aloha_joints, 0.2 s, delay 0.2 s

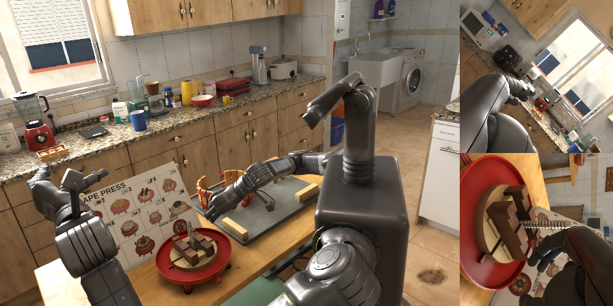R joints 57 49 -59 135 32 -78 2, 446 -147 978, 56 -32 -77, 51 86 1, 35, tips 14 22 124, 24 72 125, 6 72 125, -10 40 66, -21 39 60. L joints 59 41 -1 102 73 -59 77, 543 262 1353, 36 -93 2, -92 -36 -16, 96, tips 15 12 123, 21 -106 124, 4 -106 125, -13 -107 122, -28 -104 102. Torso joints 292. Base. Camera 13 671 1622, 37 -83 -41, -93 -36 -10
[1.029, 0.717, -0.011, 1.783, 1.273, -1.024, 1.342, 1.00, 0.015, 0.012, 0.123, 0.021, -0.106, 0.124, 0.004, -0.106, 0.125, -0.013, -0.107, 0.122, -0.028, -0.104, 0.102, 0.994, 0.861, -1.021, 2.364, 0.563, -1.355, 0.042, 0.37, 0.014, 0.022, 0.124, 0.024, 0.072, 0.125, 0.006, 0.072, 0.125, -0.010, 0.040, 0.066, -0.021, 0.039, 0.060, 0.292, 0.000, 0.000, 0.000]

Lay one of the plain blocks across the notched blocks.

[1.030, 0.717, -0.011, 1.782, 1.273, -1.024, 1.341, 1.00, 0.015, 0.012, 0.123, 0.021, -0.106, 0.124, 0.004, -0.106, 0.125, -0.013, -0.107, 0.122, -0.028, -0.104, 0.102, 0.759, 1.149, -1.016, 2.373, 0.506, -1.016, 0.037, 0.37, 0.015, 0.021, 0.124, 0.024, 0.072, 0.125, 0.006, 0.072, 0.125, -0.010, 0.040, 0.066, -0.021, 0.039, 0.059, 0.292, 0.000, 0.000, 0.000]
